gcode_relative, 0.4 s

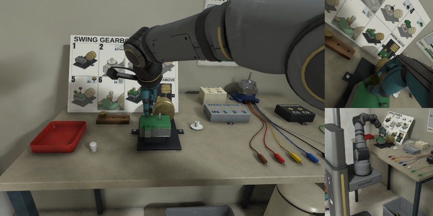R 467 316 938, -1 1 -100, 96 -27 -2, 16, tips 13 19 105, 13 59 104, 6 37 56. Base. Camera -33 319 1179, 90 -8 -42, -7 -100 4

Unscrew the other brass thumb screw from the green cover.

G91 G1 X0.1 Y0.8 Z0.0 A-0.2 B0.2 C-33.4 S17.0
M100 (thumb) -1.3 -0.9 0.0
M100 (index) 0.0 0.9 1.0
M100 (middle) 0.0 0.1 3.4
